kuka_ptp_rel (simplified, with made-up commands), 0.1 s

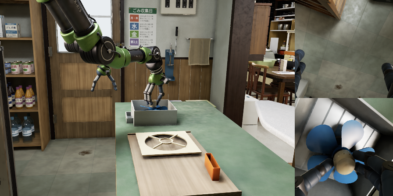R joints -34 31 60 -7 -63 -165, 576 107 89, -18 -7 -98, -92 -35 20, 32, tips 0 -26 145, 12 23 146, -12 23 147. L joints 41 32 52 -27 -114 -45, 442 594 67, 0 0 -100, -100 0 0, 126, tips 0 75 145, 12 -74 147, -12 -74 147. Torso joints 719. Base. Camera 65 -1089 427, 36 90 -24, 93 -37 2

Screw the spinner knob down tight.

R: PTP_REL {A1 -0.33, A2 0.51, A3 -0.85, A4 -4.39, A5 -2.39, A6 10.63}
R: GRIP(14.7)
R: SET_thumb({thumb_x 0.0, thumb_y 4.3, thumb_z -1.1})
R: SET_index({index_x 0.0, index_y -2.7, index_z -1.4})
R: SET_middle({middle_x 0.0, middle_y -2.9, middle_z -0.9})
